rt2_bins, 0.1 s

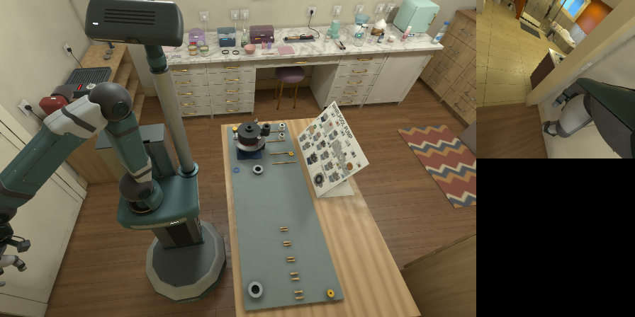R 315 -300 1223, -1 0 -100, 63 -78 0, 21, tips 15 22 125, 16 72 126, 6 44 74. Base. Camera 567 291 1921, -62 10 -78, 16 99 0

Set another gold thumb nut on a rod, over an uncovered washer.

0 143 141 127 128 128 140 199 128 128 128 128 128 128 128 128 128 128 128 128
